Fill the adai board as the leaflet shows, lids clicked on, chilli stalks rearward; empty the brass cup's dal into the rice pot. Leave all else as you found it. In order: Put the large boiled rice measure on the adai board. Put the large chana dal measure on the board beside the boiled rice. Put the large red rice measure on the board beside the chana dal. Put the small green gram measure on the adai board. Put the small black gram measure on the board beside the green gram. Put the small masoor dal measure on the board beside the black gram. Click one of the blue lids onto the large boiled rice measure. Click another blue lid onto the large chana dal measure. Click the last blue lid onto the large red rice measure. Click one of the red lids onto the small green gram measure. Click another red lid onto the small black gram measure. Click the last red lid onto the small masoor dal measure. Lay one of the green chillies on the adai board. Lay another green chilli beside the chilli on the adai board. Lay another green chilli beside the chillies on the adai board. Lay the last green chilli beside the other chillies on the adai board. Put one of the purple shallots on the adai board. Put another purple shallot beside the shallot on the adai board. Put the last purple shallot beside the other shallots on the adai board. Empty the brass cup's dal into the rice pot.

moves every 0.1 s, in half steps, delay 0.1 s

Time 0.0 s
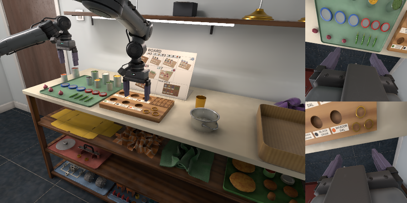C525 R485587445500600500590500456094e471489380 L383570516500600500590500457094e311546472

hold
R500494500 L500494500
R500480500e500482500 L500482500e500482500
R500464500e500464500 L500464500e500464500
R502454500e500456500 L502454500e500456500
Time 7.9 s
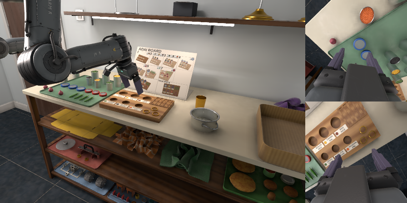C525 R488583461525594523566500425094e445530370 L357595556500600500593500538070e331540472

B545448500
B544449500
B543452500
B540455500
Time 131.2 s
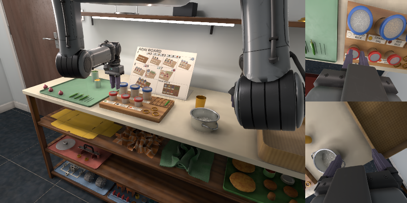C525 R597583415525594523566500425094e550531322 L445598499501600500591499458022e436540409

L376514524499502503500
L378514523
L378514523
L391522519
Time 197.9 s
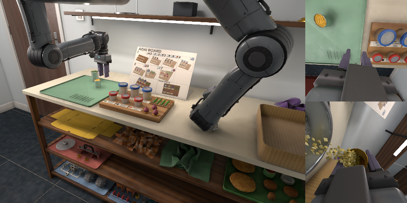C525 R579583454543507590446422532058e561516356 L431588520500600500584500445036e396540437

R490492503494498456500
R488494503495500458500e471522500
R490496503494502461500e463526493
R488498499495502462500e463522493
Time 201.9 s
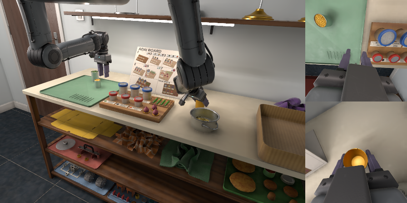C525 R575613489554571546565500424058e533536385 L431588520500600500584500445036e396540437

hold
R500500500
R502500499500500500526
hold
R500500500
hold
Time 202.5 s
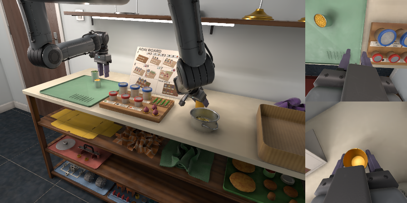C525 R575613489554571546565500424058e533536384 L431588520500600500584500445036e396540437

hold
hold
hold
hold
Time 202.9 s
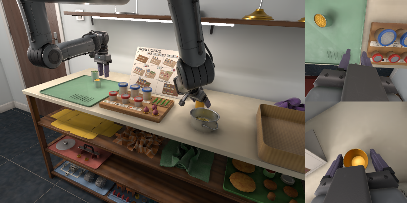C525 R575613489554571546565500424084e533536384 L431588520500600500584500445036e396540437

R499498498
R489486490
R477468480
R466448470
R458434463
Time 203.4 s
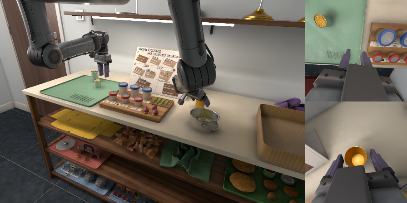C525 R571608486554571546565500424084e533536377 L431588520500600500584500445036e396540437

R455426462e513492449
R459424464e519490460
R466428472e517490472
R474438479
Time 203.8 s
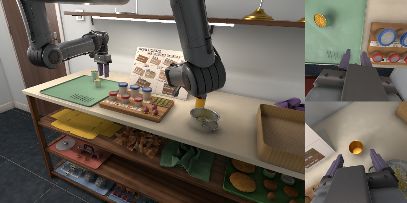C525 R563593479554571546565500424084e535535369 L431588520500600500584500445036e396540437

R483456488
R493476495
R497488499
hold
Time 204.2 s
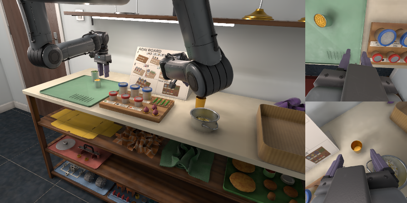C525 R559583476554571546565500424084e537533367 L431588520500600500584500445036e396540437

R500500500
hold
hold
hold
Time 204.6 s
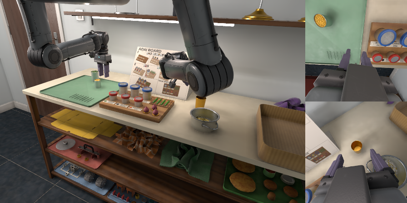C525 R559583476554571546565500424084e537533367 L431588520500600500584500445036e396540437

hold
hold
hold
hold
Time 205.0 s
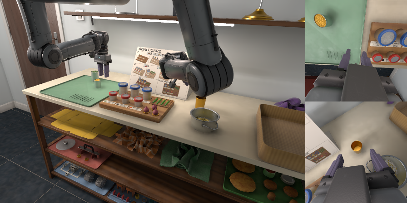C525 R559583476554571546565500424084e537533367 L431588520500600500584500445036e396540437

done
